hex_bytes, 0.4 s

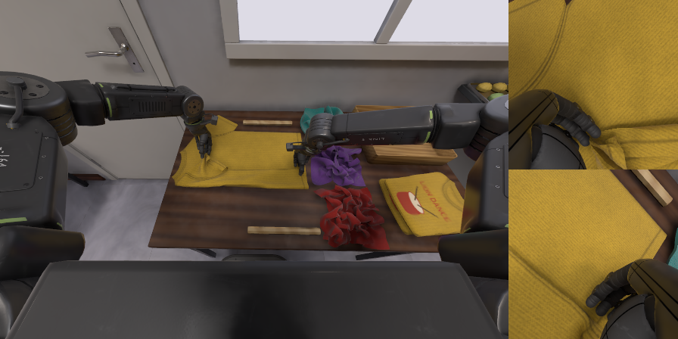R 160 515 326, 1 91 -41, -2 41 91, 42, tips 12 12 105, 17 67 106, 3 67 105, -11 67 102, -23 69 92. L -184 509 388, -7 78 -63, -8 -63 -77, 42, tips 13 -12 105, 18 -66 106, 3 -67 105, -10 -67 102, -23 -69 92. Base. Head 0 58. Camera 1310, 0 85 53, 100 0 0

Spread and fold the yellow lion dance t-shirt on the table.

7FA7FC6F071A7FD8007838008008008008008008008008008008008008008008007F58607109007FE820798800800800800800800800800800800800800800800800800800800800800
